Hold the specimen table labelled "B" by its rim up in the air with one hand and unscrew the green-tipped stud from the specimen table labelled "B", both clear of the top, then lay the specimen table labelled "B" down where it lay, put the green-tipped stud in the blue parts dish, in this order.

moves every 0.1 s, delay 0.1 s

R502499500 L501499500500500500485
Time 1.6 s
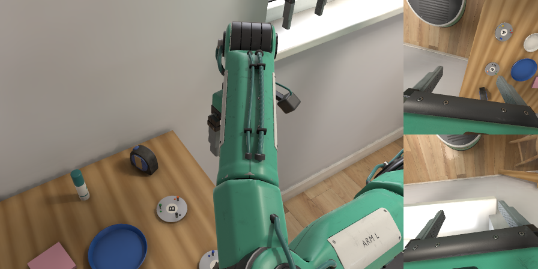C547 R567629476501600500419501442110e657587494 L519637377500600500419500442110e517602286

L497503499498504500500
L489509498495510500500
L483515498492517501500
L480518498488523501500
L481519497485527502500
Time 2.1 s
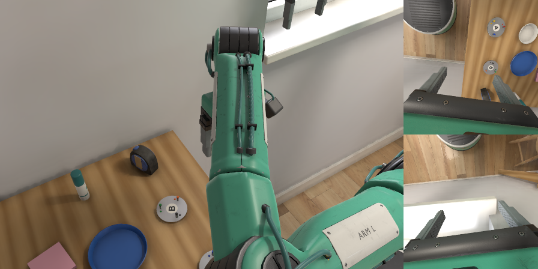C547 R567629476501600500419501442110e657587494 L512643377498599489408494462095e515599290

L483519497484528503500
L484518498483528504500e500470527
L485517498483528504500e503466530
L485516498483528505500e501472529
L486516498484527506500
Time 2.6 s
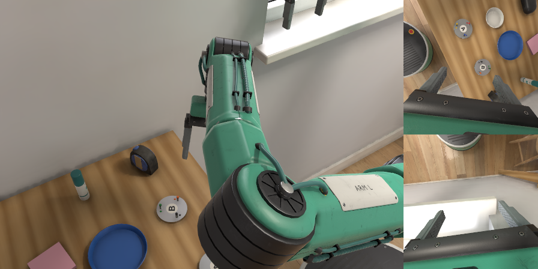C547 R568629476501600500419501442110e657587494 L502654376477590462404484521095e515585304

L485517498483527506500
L485518498483527507500
L485518499483527508500
L485519500483527508500
L485522500484527509500
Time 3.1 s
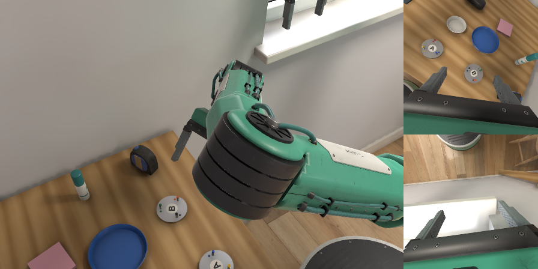C547 R568629476501600500419501442110e657587494 L493665375446571455428488568095e513579318

L484525500484527509500
L483530500484526509500e488508531
L483537499485524509500e483519531
L486537498490517507500
L490530497496508504500
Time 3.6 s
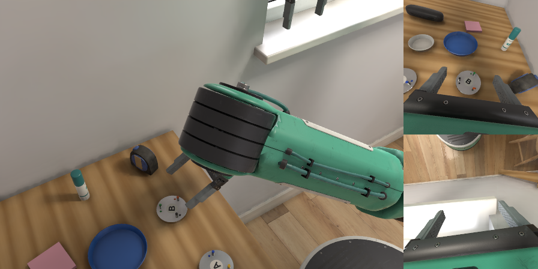C547 R567629476501600500419501442110e657587494 L485681375422553466460500591095e507585333

L495517498
L500506498
L502500499
hold
hold
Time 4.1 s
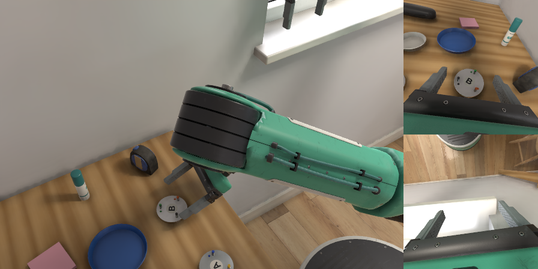C547 R568629476501600500419501442110e658587494 L484686375421552467461500592095e505587335

hold
hold
L502497500
hold
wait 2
L499506499
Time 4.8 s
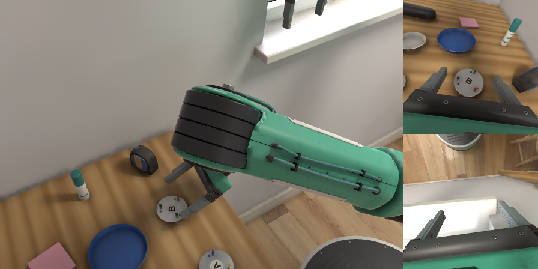C547 R568629476501600500419501442110e657587494 L484685375421552467461500592095e505587335

L496513498
L494518498
L494519498
L497515498
L499509498
